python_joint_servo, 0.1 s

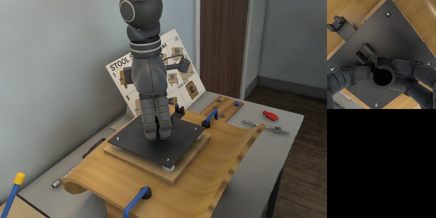R joints 5 123 -9 122 -66 27 41, 494 -606 247, 0 4 -100, 13 99 4, 25, tips 0 -25 158, 15 24 161, -15 21 160. Torso joints 599. Base. Camera 601 -107 625, -21 -81 -54, -95 29 -7
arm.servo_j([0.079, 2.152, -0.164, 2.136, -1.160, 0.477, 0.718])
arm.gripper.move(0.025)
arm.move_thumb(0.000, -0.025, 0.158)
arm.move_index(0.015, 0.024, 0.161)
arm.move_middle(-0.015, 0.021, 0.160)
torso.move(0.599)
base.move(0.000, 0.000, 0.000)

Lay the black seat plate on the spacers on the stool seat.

arm.servo_j([0.074, 2.150, -0.165, 2.137, -1.159, 0.472, 0.718])
arm.gripper.move(0.011)
arm.move_thumb(0.000, -0.006, 0.148)
arm.move_index(0.015, 0.004, 0.148)
arm.move_middle(-0.015, 0.005, 0.152)
torso.move(0.600)
